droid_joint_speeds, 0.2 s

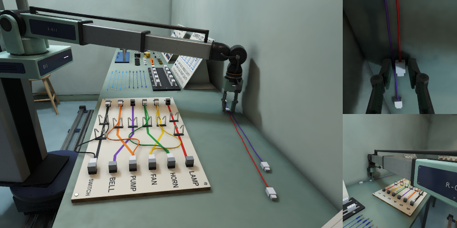R joints 10 86 248 248 0 -86 -102, 989 -164 23, 0 0 -100, -100 -4 0, 28. Torso joints 606. Camera 760 -1053 415, -2 90 -44, 100 4 4

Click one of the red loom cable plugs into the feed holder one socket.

[0.00, 0.00, 0.000, 0.000, 0.00, 0.00, 0.00, 0.71, 0.000]
